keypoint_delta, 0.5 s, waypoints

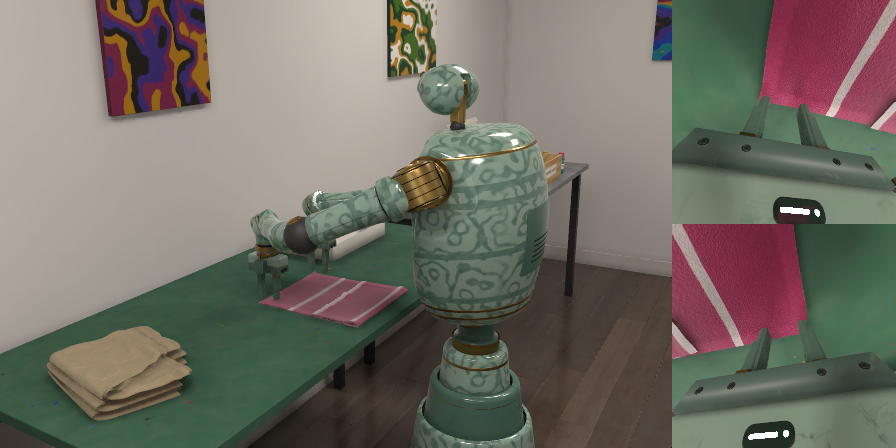R -75 727 2074, -1 100 0, -85 0 52, 39. L -213 728 1853, 0 100 -2, 85 -1 -52, 39. Base. Camera 764, -1 27 96, 100 3 0

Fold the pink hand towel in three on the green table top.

R503520505499499501499499502 L501519507499500500499499500 B500500500
